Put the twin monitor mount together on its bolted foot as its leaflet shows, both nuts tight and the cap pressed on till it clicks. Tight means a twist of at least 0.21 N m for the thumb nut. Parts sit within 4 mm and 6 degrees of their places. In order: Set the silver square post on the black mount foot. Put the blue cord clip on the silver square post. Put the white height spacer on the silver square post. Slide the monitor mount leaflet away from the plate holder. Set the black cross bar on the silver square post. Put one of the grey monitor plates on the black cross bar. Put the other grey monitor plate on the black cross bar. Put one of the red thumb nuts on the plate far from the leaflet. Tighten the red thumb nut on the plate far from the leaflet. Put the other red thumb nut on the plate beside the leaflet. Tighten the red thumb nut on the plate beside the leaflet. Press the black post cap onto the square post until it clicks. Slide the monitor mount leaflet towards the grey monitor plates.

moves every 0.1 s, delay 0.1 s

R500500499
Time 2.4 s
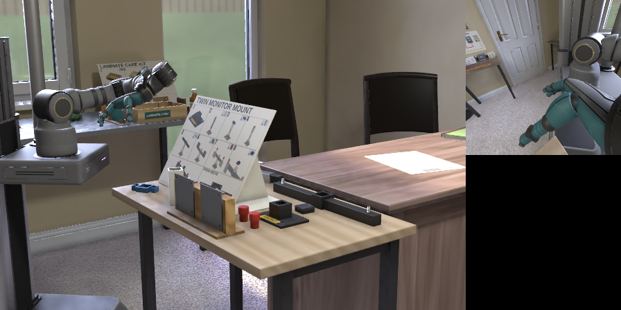C513 R412577713481564426406511534081t513490603i520589604m505590605e403565803

hold
Ri501500500
Rm501500500
Ri502500500m502500500
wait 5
R500498499
R500492499e500492500
R500484499e500484500
R500477499e500477500
R500472500e500474500
R500469500e501472499
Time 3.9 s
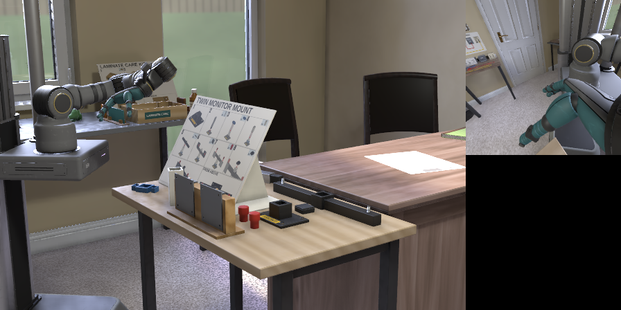C513 R412572713481564426406511534081t513490603i520589604m505590605e403560802

R500470499e500473500
R500473499e500474500
R500475499e500474500
R500475499e500474500
R500474499e500474500
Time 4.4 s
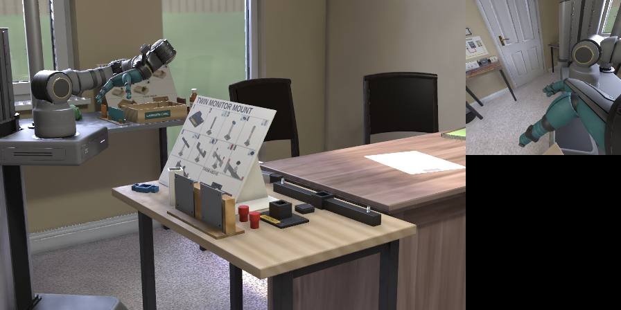C513 R412558713481564426406511534081t513490603i520589604m505590605e403548802

R500474499e500474500
R500475499e500475500
R500479499e500477500
R500486499e500482500
hold
